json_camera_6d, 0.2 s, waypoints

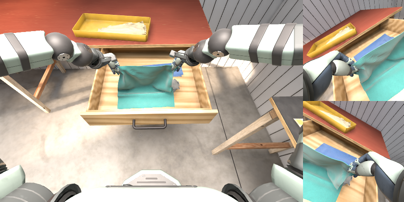R 96 -144 637, -38 51 77, 11 -81 58, 0, tips 15 39 105, 19 44 106, 4 34 103, -10 39 102. L -142 -131 631, 38 52 76, 4 82 -58, 0, tips 12 -40 104, 19 -43 106, 3 -40 106, -11 -38 102. Base. Head 0 58. Camera 1370, 0 -53 -85
{"right": {"position": [0.096, -0.144, 0.637], "rotation": [-0.918, -0.306, -0.252, 0.110, -0.807, 0.581], "gripper": 0.000, "thumb": [0.015, 0.039, 0.105], "index": [0.019, 0.044, 0.106], "middle": [0.004, 0.034, 0.103], "ring": [-0.010, 0.039, 0.102]}, "left": {"position": [-0.142, -0.131, 0.631], "rotation": [0.926, -0.246, -0.287, 0.038, 0.816, -0.577], "gripper": 0.000, "thumb": [0.012, -0.040, 0.104], "index": [0.019, -0.043, 0.106], "middle": [0.003, -0.040, 0.106], "ring": [-0.011, -0.038, 0.102]}, "base": [0.000, 0.000, 0.000], "head": [-0.001, 1.011]}

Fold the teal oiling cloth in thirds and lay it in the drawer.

{"right": {"position": [0.096, -0.134, 0.646], "rotation": [-0.920, -0.305, -0.247, 0.100, -0.791, 0.603], "gripper": 0.000, "thumb": [0.019, 0.078, 0.077], "index": [0.014, 0.016, 0.090], "middle": [0.006, 0.026, 0.097], "ring": [-0.010, 0.039, 0.102]}, "left": {"position": [-0.143, -0.120, 0.640], "rotation": [0.926, -0.254, -0.281, 0.038, 0.800, -0.599], "gripper": 0.000, "thumb": [0.019, -0.077, 0.078], "index": [0.015, -0.017, 0.091], "middle": [0.004, -0.027, 0.097], "ring": [-0.011, -0.038, 0.102]}, "base": [0.000, -0.001, 0.000], "head": [-0.001, 1.011]}
